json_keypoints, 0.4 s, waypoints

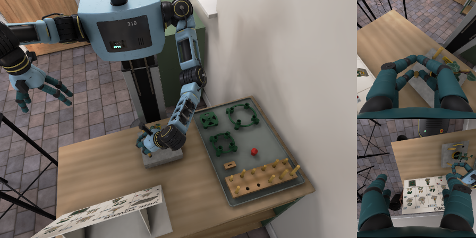R 443 -251 446, 0 0 -100, 0 100 0, 112, tips 19 -66 131, 19 66 131, -19 66 131, -19 -66 131. L 476 -3 164, -44 -55 -71, -78 63 0, 0, tips 18 7 130, 19 -6 130, -19 -12 132, -19 12 131. Base. Camera 960 114 951, -59 4 -81, 16 99 -6
{"right": {"points": [443.3, -250.8, 565.6, 443.0, -316.7, 445.6, 443.0, -185.0, 445.6], "thumb": [18.6, -65.9, 131.1], "index": [18.6, 65.8, 131.2], "middle": [-18.6, 65.7, 131.2], "ring": [-18.6, -65.7, 131.2]}, "left": {"points": [529.1, 63.2, 248.4, 467.9, 3.3, 163.7, 483.5, -9.2, 163.6], "thumb": [18.4, 7.0, 130.5], "index": [18.6, -6.4, 130.4], "middle": [-18.6, -11.8, 131.6], "ring": [-18.6, 12.0, 131.3]}, "base": [0.0, 0.0, 0.000]}

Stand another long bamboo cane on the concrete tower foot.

{"right": {"points": [443.4, -250.9, 565.5, 443.1, -316.8, 445.6, 443.0, -185.1, 445.5], "thumb": [18.6, -65.8, 131.2], "index": [18.6, 65.7, 131.2]}, "left": {"points": [529.5, 63.3, 243.6, 468.7, 3.3, 158.8, 484.3, -9.2, 158.8], "thumb": [18.4, 5.5, 129.8], "index": [18.6, -3.3, 128.8], "middle": [-18.6, -4.7, 129.5], "ring": [-18.6, 5.9, 129.2]}, "base": [0.0, -0.1, 0.000]}
